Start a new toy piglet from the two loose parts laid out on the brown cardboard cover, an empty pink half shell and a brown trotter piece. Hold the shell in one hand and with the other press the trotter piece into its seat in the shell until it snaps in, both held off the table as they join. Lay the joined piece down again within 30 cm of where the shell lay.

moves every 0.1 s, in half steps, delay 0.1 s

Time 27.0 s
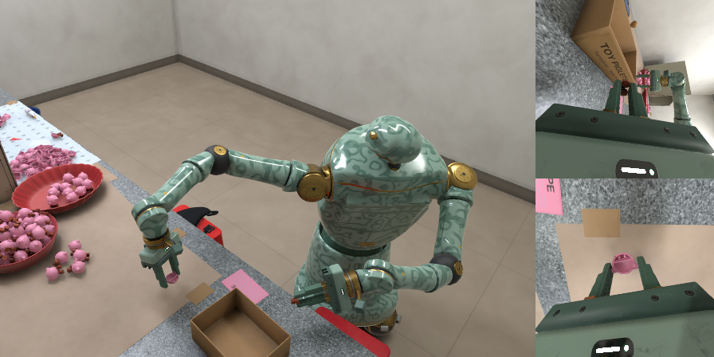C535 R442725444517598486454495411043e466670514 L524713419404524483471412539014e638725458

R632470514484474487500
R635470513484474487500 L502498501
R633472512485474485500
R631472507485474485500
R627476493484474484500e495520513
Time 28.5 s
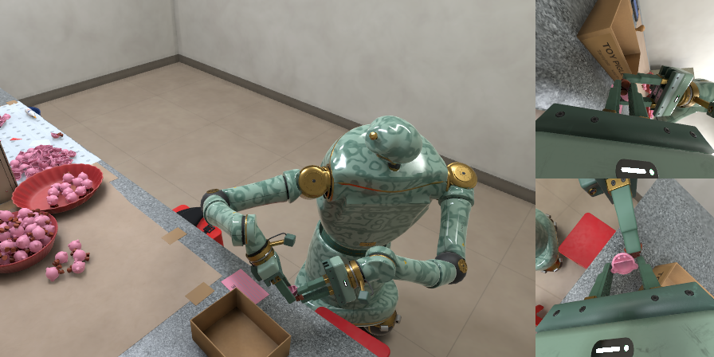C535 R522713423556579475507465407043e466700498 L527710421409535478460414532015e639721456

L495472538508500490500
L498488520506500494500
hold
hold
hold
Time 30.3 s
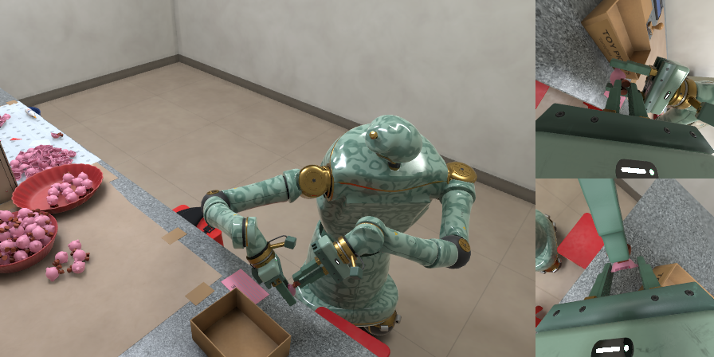C535 R522715422556579474507465407043e466701497 L524705426422557475438425521014e634701453

L485500506503490470500e469368524
L493498501501492482500e486396522
hold
hold
hold
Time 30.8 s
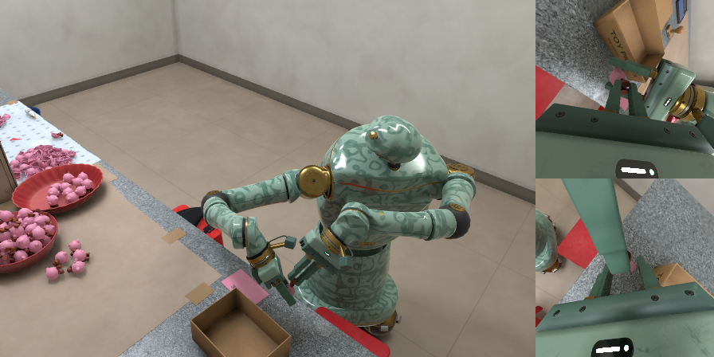C535 R522715422555579474506465407043e466701497 L522704426435570473425436515014e628677457

hold
Le498466508
L499502497498498499500
hold
L500502500
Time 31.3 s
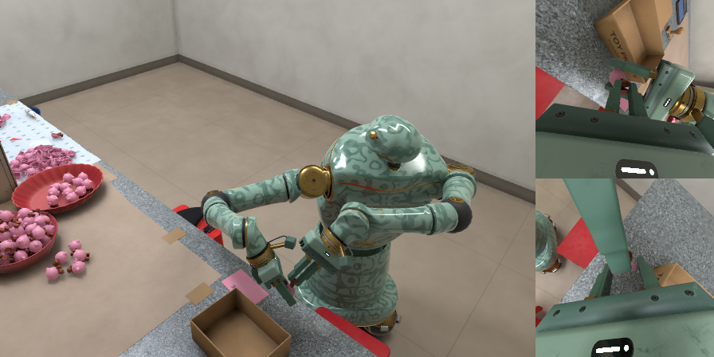C535 R522715422556579474506465407043e466701497 L522704426435571472424436515014e628672458

hold
hold
L501500498500500500500e499494502
hold
hold
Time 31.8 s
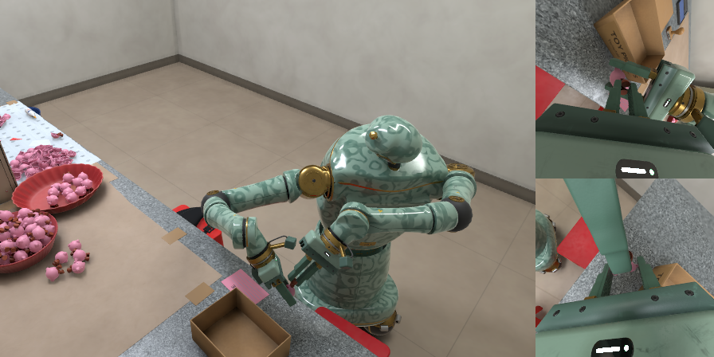C535 R522715422556579474507465407043e466701497 L522704426435571472424436514014e628671458

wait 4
L506498501
L512496502
L523490504
L532488500500502504500
L543496489497506514500
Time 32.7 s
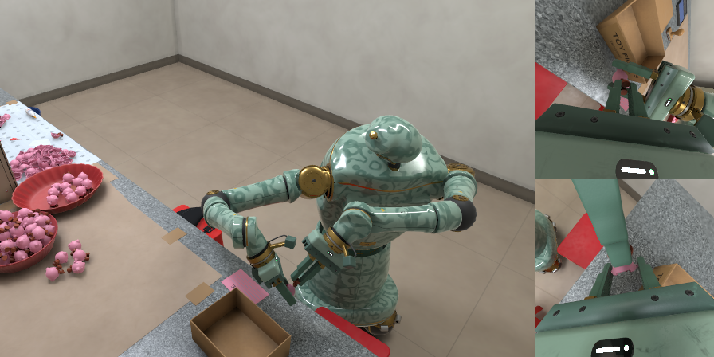C535 R522715422556579474507465407043e466701497 L525703426435571471424436514014e631670457

L550508475495510525500
L557520459495514534500
L555528446495516538500
L541530443495514534500
L525528447495510525500
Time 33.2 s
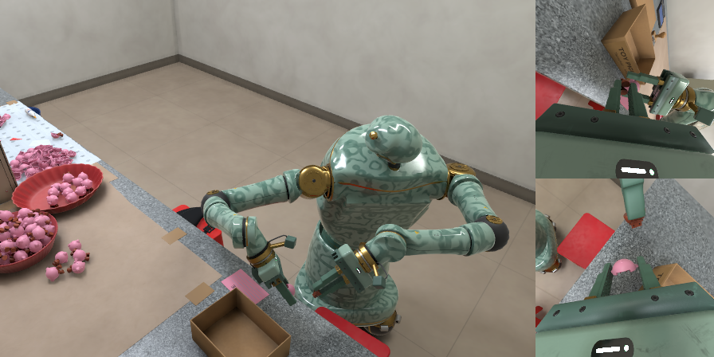C535 R522715422556579474507465407043e466701497 L538706418418552476443421524014e653683448

L507520458497506514500
L497514473
L495506488
L499502497
hold
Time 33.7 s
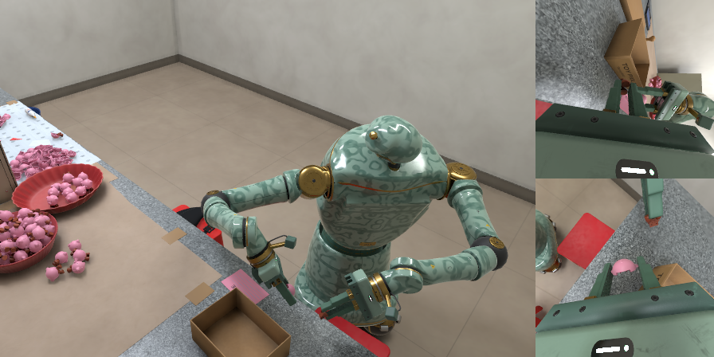C535 R522715422556579474507465407043e466701497 L540712408411542480454416528014e655697448

hold
R486500513502502508500
R467500527504506521500
R441500548507508536500
R421500564510510547500
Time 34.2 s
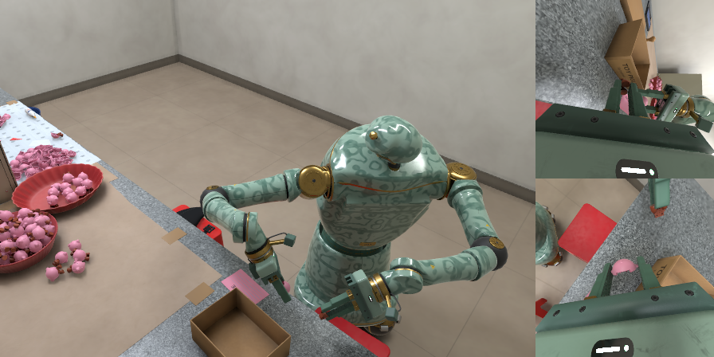C535 R517715426547585474507468406043e465698500 L540712408411542479454416528014e655697448

R406500578513512555500
R396502584516514562500
R392504584517516564500
R388508577517516564500
R385518567515516563500
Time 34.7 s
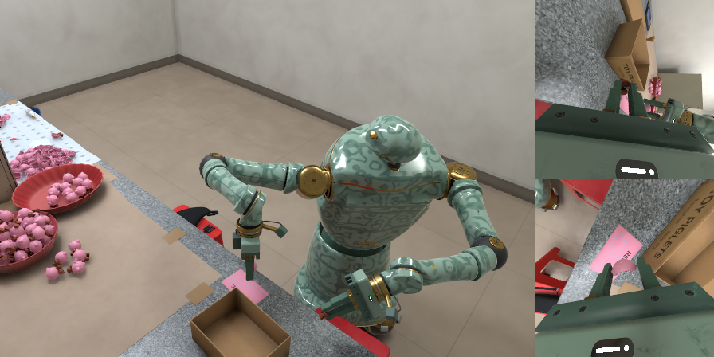C535 R494716443500598481508481402043e464680517 L540712408411542479454416528014e656697448

R382528556515514563500
R383536545515514563500
R392540538514514558500e513466493 L500498500
R415542530510510547500e504486484
R440544522507506533500
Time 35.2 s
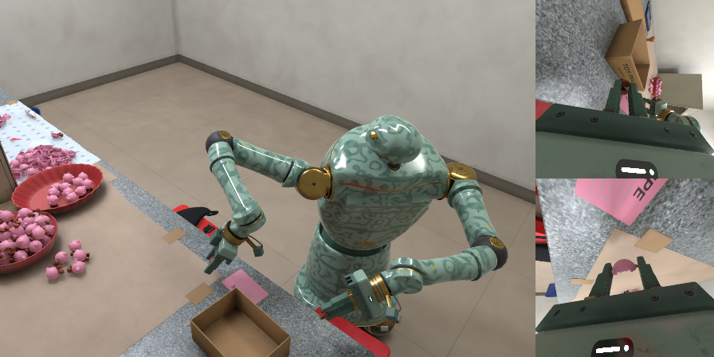C535 R461725457443582498500498400043e468664525 L541712408411542479454416528014e655697448

R468538512503504520500
R486532504502502508500
R496522503
R499512502
hold
